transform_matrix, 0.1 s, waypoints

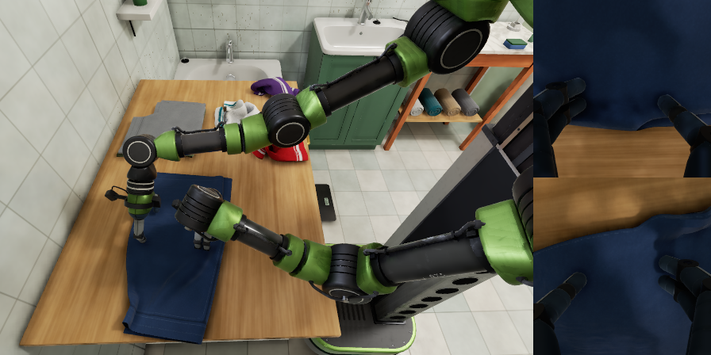R 776 12 874, 17 1 -99, 2 -100 0, 79, tips 0 -48 145, 12 47 147, -12 47 147. L 603 27 874, 14 1 -99, -9 -100 -2, 78, tips 0 48 145, 12 -47 147, -12 -47 146. Base. Camera 454 382 1564, -1 -62 -78, -100 -2 3
right matrix: 0.985 0.018 0.171 0.776 0.017 -1.000 0.007 0.012 0.171 -0.004 -0.985 0.874; gripper: 0.079; thumb: 0.000 -0.048 0.145; index: 0.012 0.047 0.147; middle: -0.012 0.047 0.147
left matrix: 0.987 -0.086 0.137 0.603 -0.089 -0.996 0.011 0.027 0.135 -0.023 -0.991 0.874; gripper: 0.078; thumb: 0.000 0.048 0.145; index: 0.012 -0.047 0.147; middle: -0.012 -0.047 0.146
base: 0.000 0.000 0.000

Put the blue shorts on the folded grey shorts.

right matrix: 0.986 0.032 0.165 0.777 0.032 -0.999 0.007 0.012 0.165 -0.001 -0.986 0.870
left matrix: 0.987 -0.085 0.137 0.605 -0.088 -0.996 0.010 0.027 0.135 -0.022 -0.991 0.869; gripper: 0.079
base: 0.000 0.000 -0.001
